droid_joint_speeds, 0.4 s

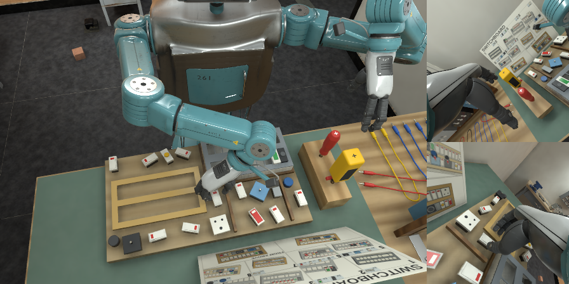R joints 114 -3 -101 70 86 -114 146, 543 -40 90, 0 0 -100, 21 -98 0, 29, tips 15 24 125, 21 69 126, 5 69 126. L joints 104 66 -40 123 87 -111 51, 431 309 279, 0 0 -100, -100 0 0, 96, tips 15 12 123, 21 -106 124, 4 -106 125. Torso joints 209. Camera 842 -78 854, -51 5 -86, 9 100 0

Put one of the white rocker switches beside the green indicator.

[-0.13, 0.00, -0.05, 0.01, -0.08, 0.08, 0.06, 0.77, 0.000, 0.012, 0.000, 0.000, -0.011, -0.001, 0.000, -0.010, 0.000, 0.00, 0.00, 0.00, 0.00, 0.00, 0.00, 0.00, 0.00, 0.000, 0.000, 0.000, 0.000, 0.000, 0.000, 0.000, 0.000, 0.000, 0.000]
